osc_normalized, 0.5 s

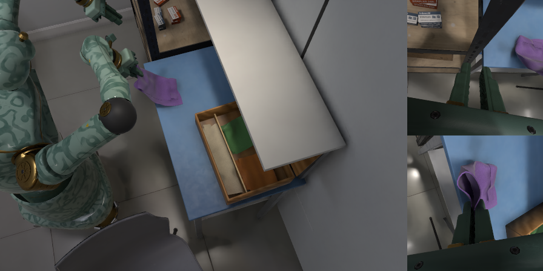R 529 4 132, 50 -6 -86, 86 -10 50, 3. L 546 208 202, 55 -24 -80, -34 -94 5, 14. Base. Camera 437 -703 1144, 18 35 -92, 89 -45 0

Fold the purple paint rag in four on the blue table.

[-0.051, 0.008, 0.279, 0.017, 0.131, 0.013, 1.00, 0.000, 0.000, 0.000, 0.000, 0.000, 0.000, 0.74, 0.000, 0.000, 0.000]
